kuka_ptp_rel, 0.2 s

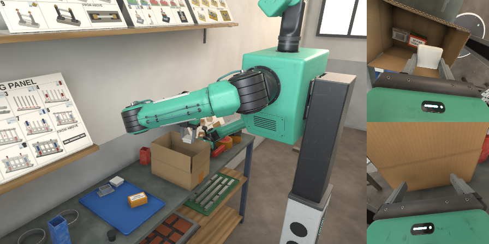R joints 30 34 -64 67 142 -57 63, 522 -97 865, -3 98 -22, 100 3 0, 110. L joints 69 25 -91 109 69 -88 5, 470 34 1030, -1 1 -100, -98 -17 0, 53. Torso joints 835. Base. Camera -259 976 1619, 58 -72 -39, -78 -63 1

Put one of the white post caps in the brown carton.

L: PTP_REL {A1 -1.49, A2 -3.25, A3 -1.57, A4 -3.74, A5 -2.14, A6 2.01, A7 -4.41}
L: GRIP(48.2)
